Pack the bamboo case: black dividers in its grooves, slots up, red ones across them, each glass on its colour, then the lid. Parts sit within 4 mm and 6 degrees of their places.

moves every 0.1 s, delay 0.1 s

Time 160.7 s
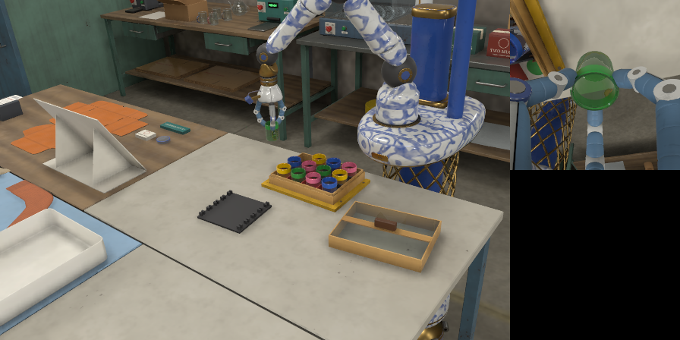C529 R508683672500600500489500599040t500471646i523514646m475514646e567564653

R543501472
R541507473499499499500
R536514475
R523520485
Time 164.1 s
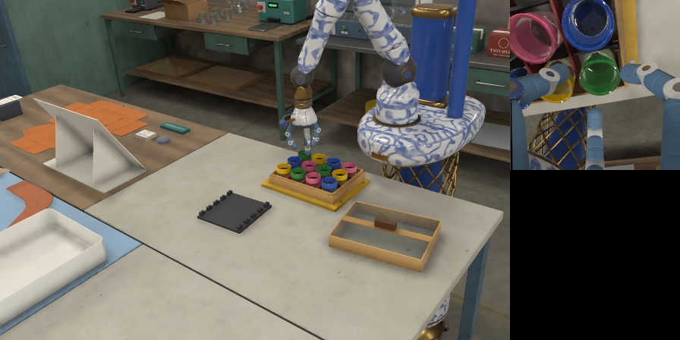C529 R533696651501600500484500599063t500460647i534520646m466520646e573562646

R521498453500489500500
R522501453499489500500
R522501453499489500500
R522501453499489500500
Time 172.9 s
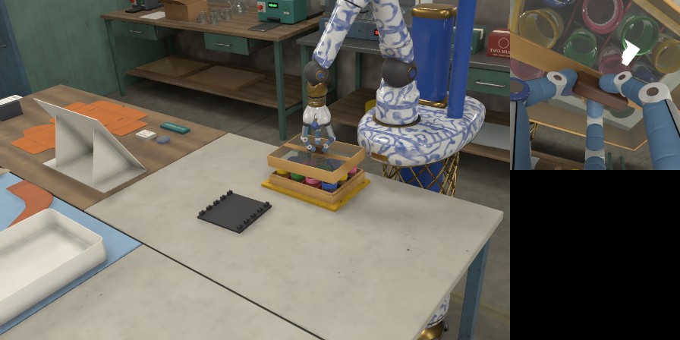C529 R539687630500600502423499564023t500472645i512507646m487507646e585558643

R501510498501503504500
R501510498
R501508499t500505498
R500509501i474496485
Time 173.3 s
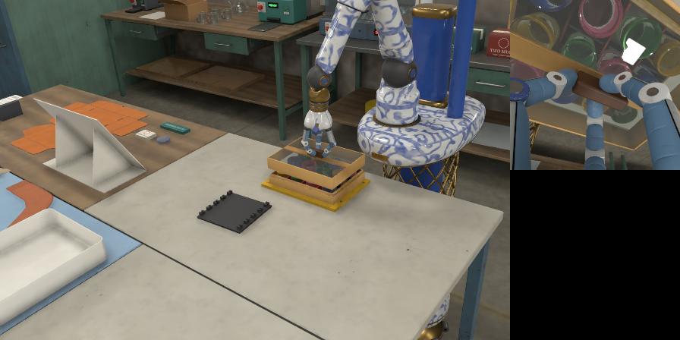C529 R540691629496600503425495566023t500472645i512507646m487507646e583559640

R500511501
R500510500
R500507499i474497485
R500505500
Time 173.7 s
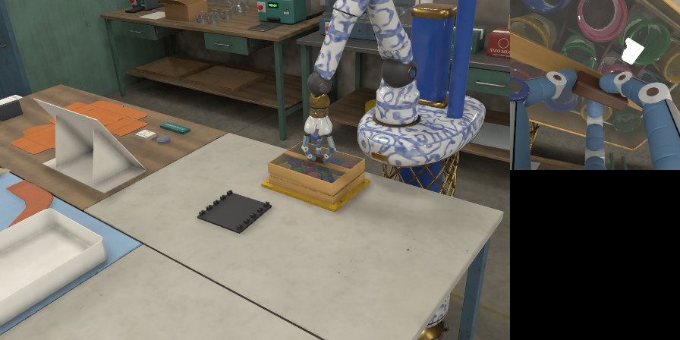C529 R540696629496600503425496566023t500472645i512507646m487507646e579561637

R500505500m529493482
hold
hold
hold
Rt500503499i481493489m522494487
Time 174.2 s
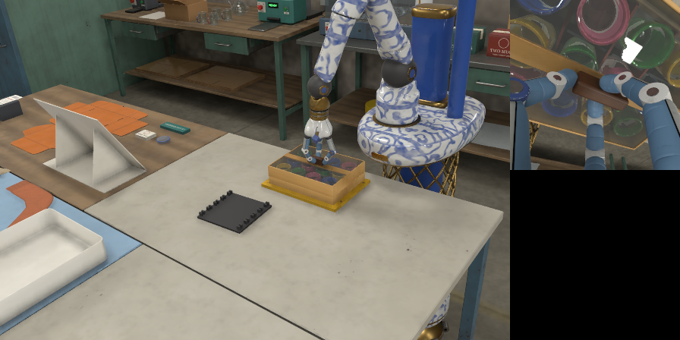C529 R540697629496600503425495566024t500471645i513507646m486508646e578562637

Rt500501499i493499497m508498496
Rt500499500i500501500m499500500
Rt500499500i501501500m499501500
Rt500498500i501501500m499501500
Rt500498500i501502500m499501500
Rt500494501i506505500m494504500
Rt500488502i517511500m484510500
R500492500t500488501i517510500m483510500
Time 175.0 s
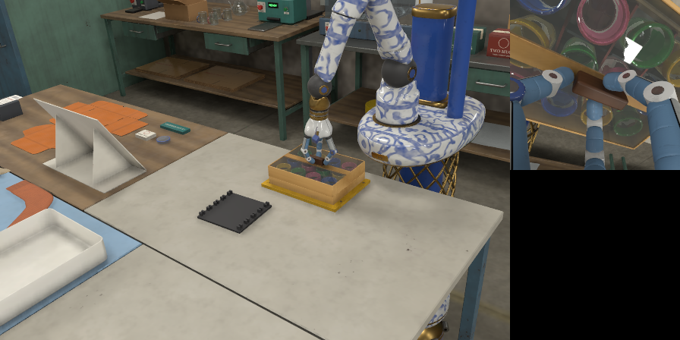C529 R540697629496600503425495566040t500464646i521512646m479512647e578562637

R500480500t500493501m488507500
R501468501t500498500i505503500m495503500
R501458500t500496500i505503500m495503500
R500453500t500497500
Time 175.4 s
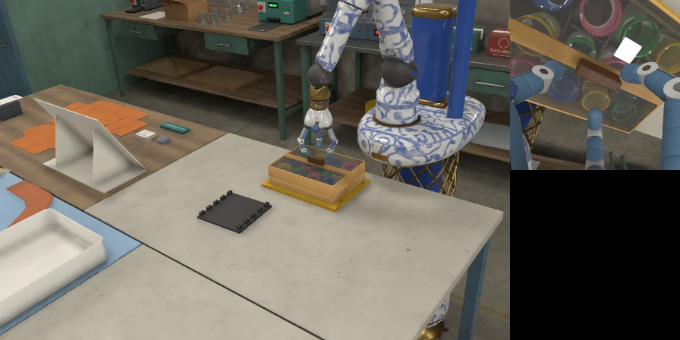C529 R540687629496600502425496566063t500457646i532519646m467519647e585558641

R499451500t500499500
R500461500t500502500
R500478500t500504500
R499491500
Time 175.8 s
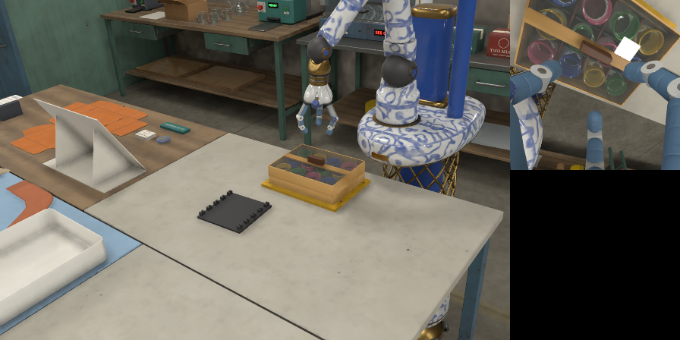C529 R540668629496600502425496566069t500456646i536521646m464521647e599553654

hold
hold
hold
hold
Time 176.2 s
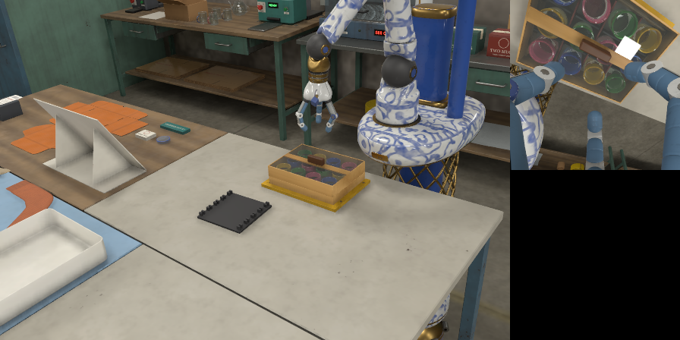C529 R540667629496600502425496566067t500458646i536521646m464521647e599553654

hold
hold
hold
hold
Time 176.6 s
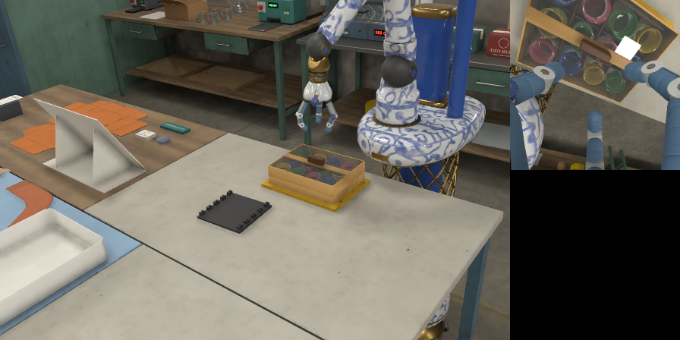C529 R540667629496600503425496566067t500458646i536521646m464521647e599553654

hold
hold
hold
hold
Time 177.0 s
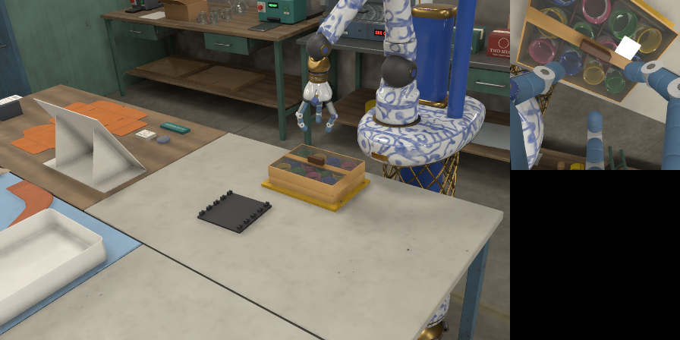C529 R540667629496600502425496566067t500458646i536521646m464521647e599553654

done
